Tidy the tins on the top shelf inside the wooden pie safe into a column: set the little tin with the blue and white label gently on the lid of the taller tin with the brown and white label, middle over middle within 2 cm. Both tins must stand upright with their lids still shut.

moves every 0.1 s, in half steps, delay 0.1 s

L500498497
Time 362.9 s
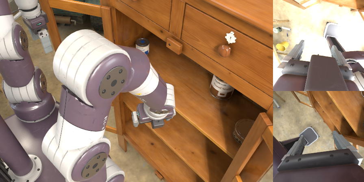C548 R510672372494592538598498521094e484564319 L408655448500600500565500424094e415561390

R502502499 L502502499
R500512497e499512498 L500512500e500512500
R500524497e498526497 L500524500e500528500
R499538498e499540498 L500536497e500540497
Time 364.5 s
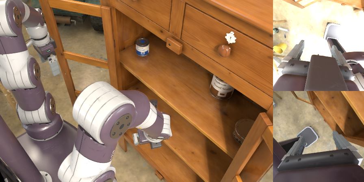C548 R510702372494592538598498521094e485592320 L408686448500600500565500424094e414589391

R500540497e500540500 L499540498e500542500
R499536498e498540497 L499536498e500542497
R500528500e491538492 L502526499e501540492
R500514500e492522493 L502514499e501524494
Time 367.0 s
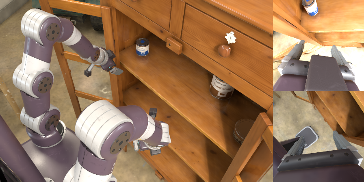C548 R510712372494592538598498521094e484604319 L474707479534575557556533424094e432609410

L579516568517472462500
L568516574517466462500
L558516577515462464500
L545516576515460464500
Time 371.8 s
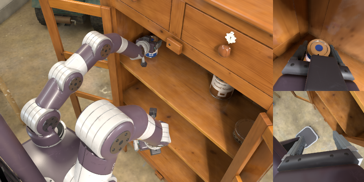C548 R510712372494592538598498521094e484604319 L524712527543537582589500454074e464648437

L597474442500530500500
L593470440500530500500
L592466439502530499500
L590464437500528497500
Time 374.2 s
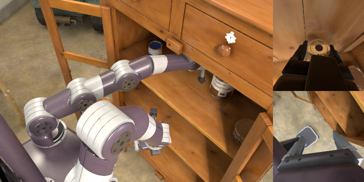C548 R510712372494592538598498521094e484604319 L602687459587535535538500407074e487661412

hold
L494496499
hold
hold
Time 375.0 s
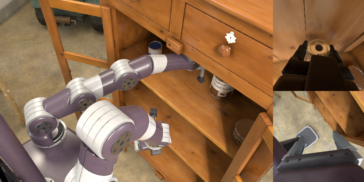C548 R510712372494592538598498521094e484604319 L601687459587535535538500407074e487660412

hold
hold
hold
hold
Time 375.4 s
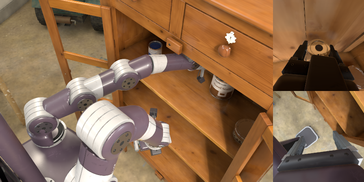C548 R510712372494592538598498521094e484604319 L601687459587535535538500407074e487660412

hold
hold
hold
hold
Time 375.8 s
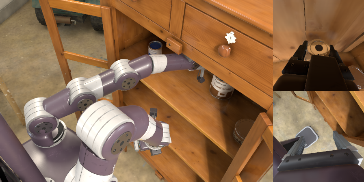C548 R510712372494592538598498521094e484604319 L601687459587535535538500407074e487660412

hold
hold
hold
hold
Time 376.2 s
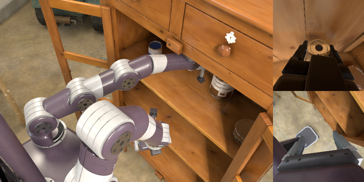C548 R510712372494592538598498521094e484604319 L601687459587535535538500407074e487660412

hold
hold
hold
hold
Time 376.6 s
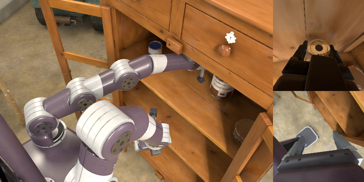C548 R510712372494592538598498521094e484604319 L601687459587535535538500407074e487660412

hold
hold
hold
hold
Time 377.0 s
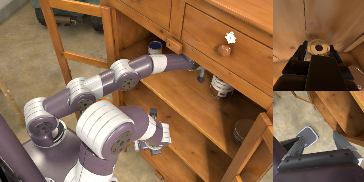C548 R510712372494592538598498521094e484604319 L601687459587535535538500407074e487660412

hold
hold
hold
hold
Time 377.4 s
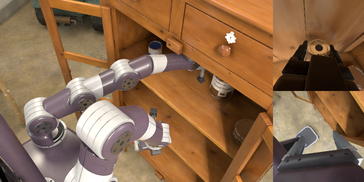C548 R510712372494592538598498521094e484604319 L601687459587535535538500407074e487660412

hold
hold
hold
hold
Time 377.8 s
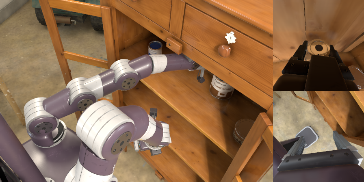C548 R510712372494592538598498521094e484604319 L601687459587535535538500407074e487660412

hold
hold
hold
hold
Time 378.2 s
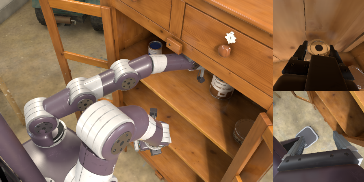C548 R510712372494592538598498521094e484604319 L601687459587535535538500407074e487660412

hold
hold
hold
hold
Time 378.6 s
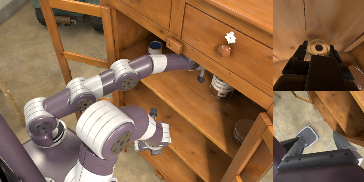C548 R510712372494592538598498521094e484604319 L601687459587535535538500407074e487660412

hold
hold
hold
hold
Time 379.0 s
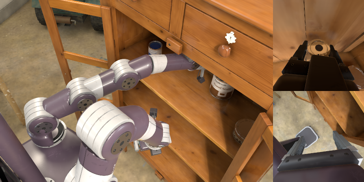C548 R510712372494592538598498521094e484604319 L601687459587535535538500407074e487660412

hold
hold
hold
hold
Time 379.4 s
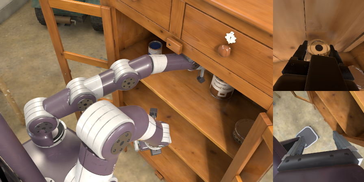C548 R510712372494592538598498521094e484604319 L601687459587535535538500407074e487660412

hold
hold
hold
hold
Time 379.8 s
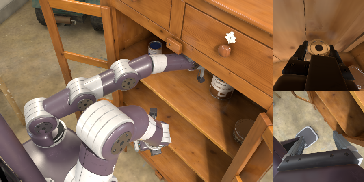C548 R510712372494592538598498521094e484604319 L601687459587535535538500407074e487660412

hold
hold
hold
hold
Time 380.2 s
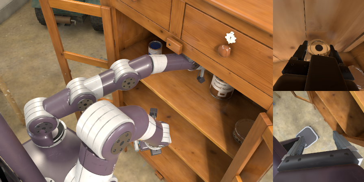C548 R510712372494592538598498521094e484604319 L601687459587535535538500407074e487660412

hold
hold
hold
hold
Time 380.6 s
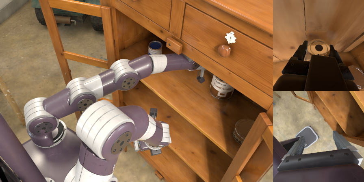C548 R510712372494592538598498521094e484604319 L601687459587535535538500407074e487660412

hold
hold
hold
hold
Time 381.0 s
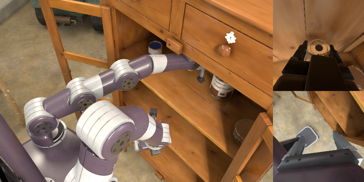C548 R510712372494592538598498521094e484604319 L601687459587535535538500407074e487660412

hold
hold
hold
hold
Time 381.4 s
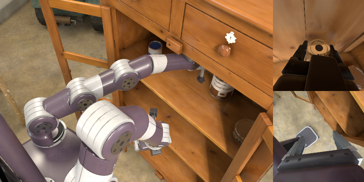C548 R510712372494592538598498521094e484604319 L601687459587535535538500407074e487660412

hold
hold
hold
hold
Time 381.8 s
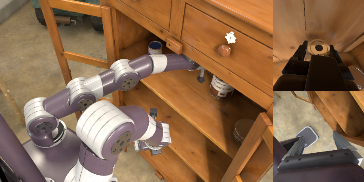C548 R510712372494592538598498521094e484604319 L601687459587535535538500407074e487660412

hold
hold
hold
hold
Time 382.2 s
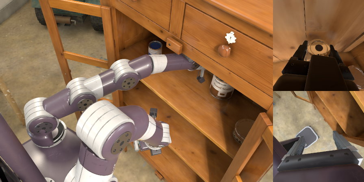C548 R510712372494592538598498521094e484604319 L601687459587535535538500407074e487660412

hold
hold
hold
hold
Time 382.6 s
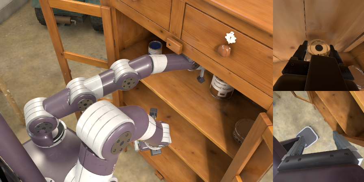C548 R510712372494592538598498521094e484604319 L601687459587535535538500407074e487660412

hold
hold
hold
hold
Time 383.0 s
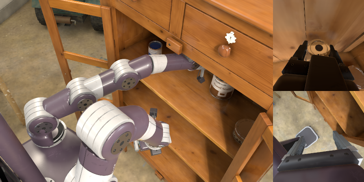C548 R510712372494592538598498521094e484604319 L601687459587535535538500407074e487660412

hold
hold
hold
hold
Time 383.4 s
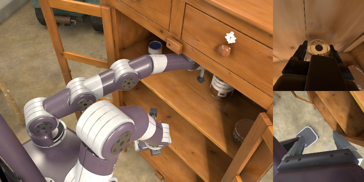C548 R510712372494592538598498521094e484604319 L601687459587535535538500407074e487660412

hold
hold
hold
hold
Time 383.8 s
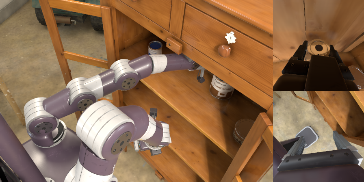C548 R510712372494592538598498521094e484604319 L601687459587535535538500407074e487660412

hold
hold
hold
hold
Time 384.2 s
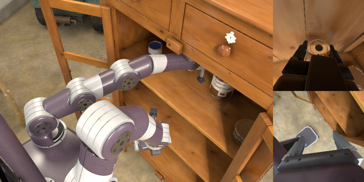C548 R510712372494592538598498521094e484604319 L601687459587535535538500407074e487660412

hold
hold
hold
hold
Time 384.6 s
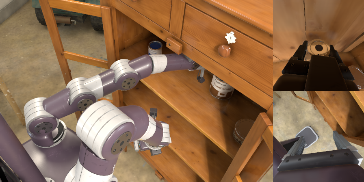C548 R510712372494592538598498521094e484604319 L601687459587535535538500407074e487660412

hold
hold
hold
hold
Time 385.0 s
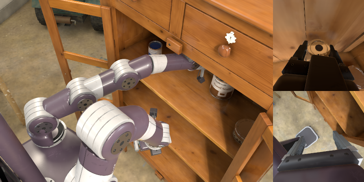C548 R510712372494592538598498521094e484604319 L601687459587535535538500407074e487660412

hold
hold
hold
hold
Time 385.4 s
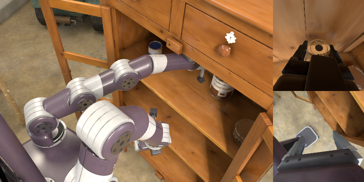C548 R510712372494592538598498521094e484604319 L601687459587535535538500407074e487660412

hold
hold
hold
hold
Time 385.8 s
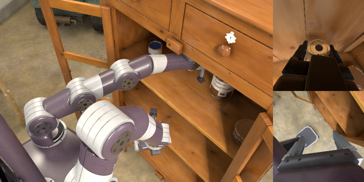C548 R510712372494592538598498521094e484604319 L601687459587535535538500407074e487660412

hold
hold
hold
hold
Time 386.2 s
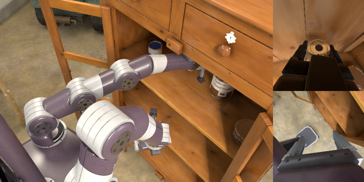C548 R510712372494592538598498521094e484604319 L601687459587535535538500407074e487660412

hold
hold
hold
hold
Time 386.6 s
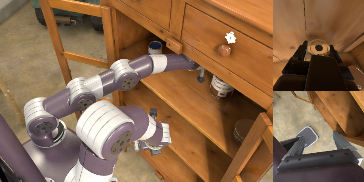C548 R510712372494592538598498521094e484604319 L601687459587535535538500407074e487660412

hold
hold
hold
hold
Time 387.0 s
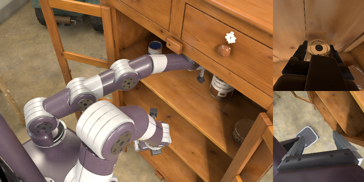C548 R510712372494592538598498521094e484604319 L601687459587535535538500407074e487660412

hold
hold
hold
hold
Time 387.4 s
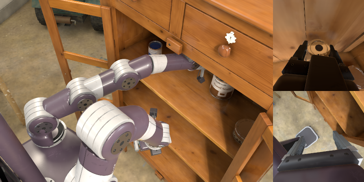C548 R510712372494592538598498521094e484604319 L601687459587535535538500407074e487660412

hold
hold
hold
hold
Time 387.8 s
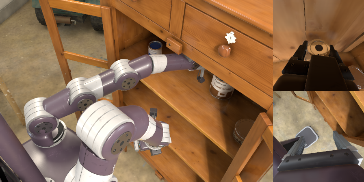C548 R510712372494592538598498521094e484604319 L601687459587535535538500407074e487660412

hold
hold
hold
hold
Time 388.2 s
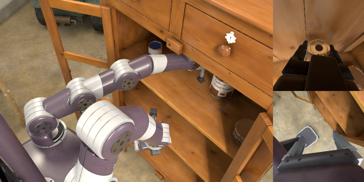C548 R510712372494592538598498521094e484604319 L601687459587535535538500407074e487660412

hold
hold
hold
hold
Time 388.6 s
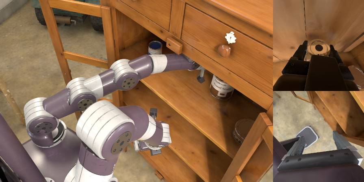C548 R510712372494592538598498521094e484604319 L601687459587535535538500407074e487660412

hold
hold
hold
hold
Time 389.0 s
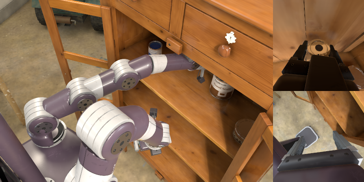C548 R510712372494592538598498521094e484604319 L601687459587535535538500407074e487660412

hold
hold
hold
hold
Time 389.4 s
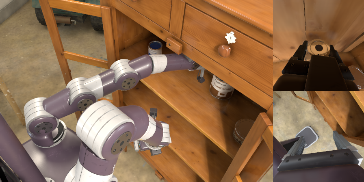C548 R510712372494592538598498521094e484604319 L601687459587535535538500407074e487660412

hold
hold
hold
hold
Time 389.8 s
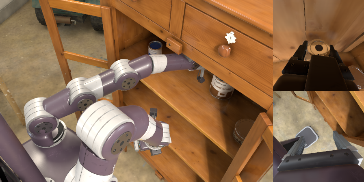C548 R510712372494592538598498521094e484604319 L601687459587535535538500407074e487660412

hold
hold
hold
hold
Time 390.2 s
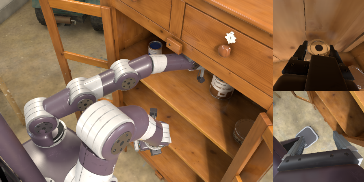C548 R510712372494592538598498521094e484604319 L601687459587535535538500407074e487660412

hold
hold
hold
hold
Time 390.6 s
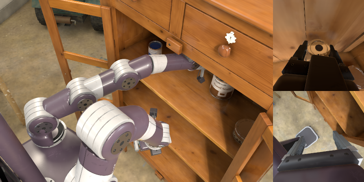C548 R510712372494592538598498521094e484604319 L601687459587535535538500407074e487660412

L478506514500496500500
L458516531500492500500
L440524543500490500500
L424530549500490500500
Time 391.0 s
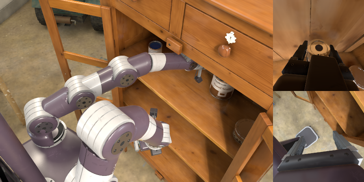C548 R510712372494592538598498521094e484604319 L596690463586535538541500409074e484653414

L416532551500488500500
L413532550498486501500
L410530547498486501500
L410528543500488500500
